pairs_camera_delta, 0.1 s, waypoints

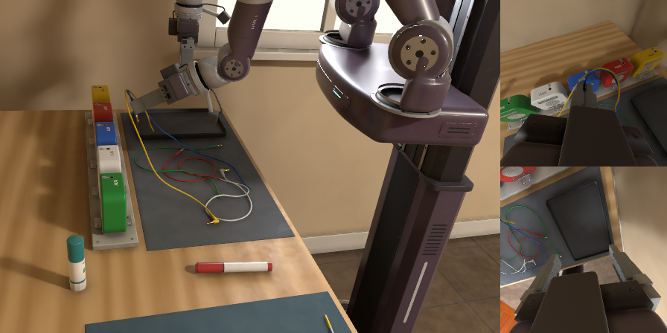R -164 -257 1291, -11 86 49, -14 -50 85, 94. L -235 -129 1076, -90 37 21, 12 -25 96, 5. Camera 602, 11 -86 -49

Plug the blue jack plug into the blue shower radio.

R: position x=+0 y=+0 z=+0 | L: position x=-25 y=-11 z=+16 rotation rx=+9.4 ry=-12.1 rz=+8.8 grip=-5
